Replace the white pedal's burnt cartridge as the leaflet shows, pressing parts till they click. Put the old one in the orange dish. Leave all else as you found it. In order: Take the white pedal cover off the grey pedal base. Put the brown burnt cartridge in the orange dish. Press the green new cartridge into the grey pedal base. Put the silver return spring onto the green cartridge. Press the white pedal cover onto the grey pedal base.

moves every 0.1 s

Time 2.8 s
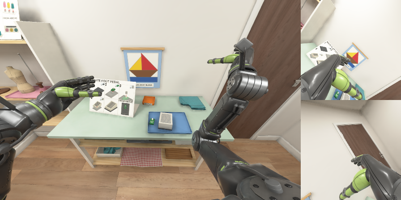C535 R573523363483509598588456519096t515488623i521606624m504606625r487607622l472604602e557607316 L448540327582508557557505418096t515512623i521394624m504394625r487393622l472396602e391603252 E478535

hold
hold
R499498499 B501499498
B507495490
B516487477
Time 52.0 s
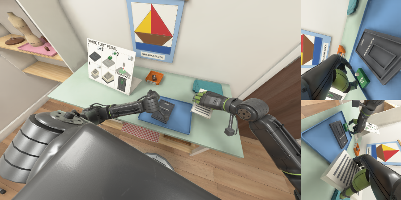C554 R573620328528581551412501547096t515490623i521604625m504599626r487599623l473592608e611597228 L495637343458586529444500417024t515481624i515427625m506457574r490459566l478461560e426614305 E528554

L499507499t500497500i500504500
L499506500t500497500
L499506499t500497500
Lt500497500i500505499
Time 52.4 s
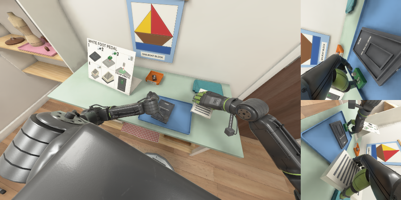C554 R573620328528581551412501547096t515490623i521604625m504599626r487599623l473592608e611597228 L494640343458586529444500417019t515477624i515430625m506457574r490459566l478461560e426615304 E528554

Lt501487497i502515496m500500497r500500498l501500498
Lt500496499i500504499m500500499r500501500l501500500
Lt500502501i499495501m500500501r500500501
Ll500500501
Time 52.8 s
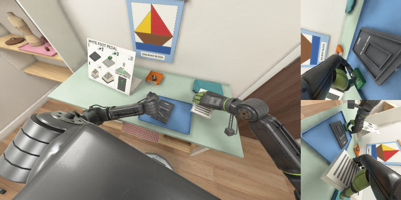C554 R573620328528581551412501547096t515490623i521604625m504599626r487599623l473592608e611597228 L494641343458586529444500417010t515472623i516436624m506457573r490460565l479461559e425615304 E528554

Lt499499501i499501501
Lt500495500i500503500
Lt500494500i500504500
Lt500495500i500504500
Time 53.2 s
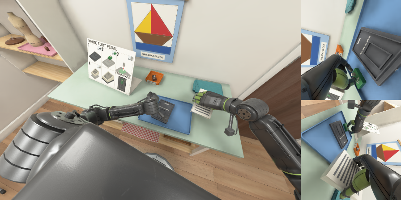C554 R573620328528581551412501547096t515490623i521604625m504599626r487599623l473592608e611597228 L494641343458586529444500417008t515470624i515436625m507457574r490460566l479461560e425615304 E528554

Lt500496500
Lt500496500i501504500
Lt500496500i501504500
Lt500496500i500502500
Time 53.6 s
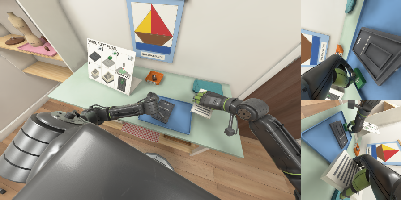C554 R573620328528581551412501547096t515490623i521604625m504599626r487599623l473592608e611597228 L494641343458586529444501417002t515465625i516439626m507457574r490460566l479461560e425615304 E528554

Lt500497499i500503499
Lt501493497i501507497m500500498r500500498l500500498
L500498500t500493497i501508497m500500497r500500497
L500490500t500492498m500500497r500500497l501500497
